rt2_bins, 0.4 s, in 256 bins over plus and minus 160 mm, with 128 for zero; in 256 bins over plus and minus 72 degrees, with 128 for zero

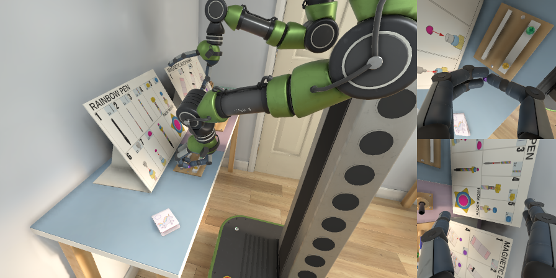R 420 -134 266, 61 28 -74, 71 23 67, 126, tips 0 -75 145, 12 74 147, -12 74 147. L 336 94 43, 44 -13 -89, -83 -42 -35, 0, tips 0 9 129, 12 -5 129, -12 -11 131. Base. Camera 148 610 463, 20 -84 -50, -96 -26 4

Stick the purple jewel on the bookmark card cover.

0 128 128 128 128 128 128 0 128 128 128 128 128 128 128 128 128 136 213 122 143 155 102 255 128 128 128 128 128 128 128 128 128 128 128 128
